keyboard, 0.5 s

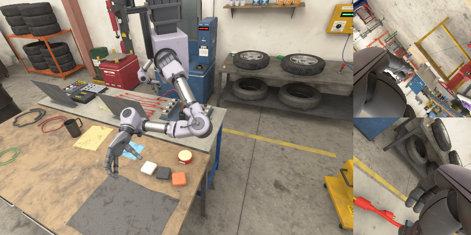R -251 895 1586, 30 93 -22, 63 -2 78, 29, tips 15 25 124, 22 69 126, 5 69 125, -11 40 66, -27 38 59. L -239 574 451, 49 18 -86, 85 -30 42, 96, tips 15 12 123, 26 -105 124, 5 -106 125, -16 -106 122, -40 -102 103. Base. Camera 1019, -5 61 79, 100 8 0

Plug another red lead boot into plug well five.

R> d1 f13 w19 i1 q4
